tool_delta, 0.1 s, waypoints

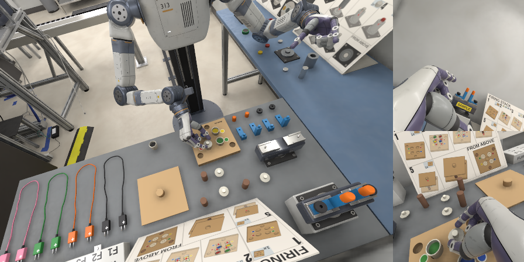R -43 608 335, 72 64 -27, -34 0 -94, 13, tips 15 27 125, 15 66 126, 7 43 74, -10 41 66, -22 39 59. L 316 362 523, -57 19 -80, -68 44 59, 72, tips 15 12 123, 15 -105 124, 6 -44 78, -10 -40 72, -21 -37 72. Base. Camera 665, -11 84 53, 99 13 0

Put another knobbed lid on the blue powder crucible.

R500501500500500500501t500500500i500501500m500500499r500500499l500500500 L500500500500500500499t500500500i500499500m500500497r500500494l501499489 B500500500
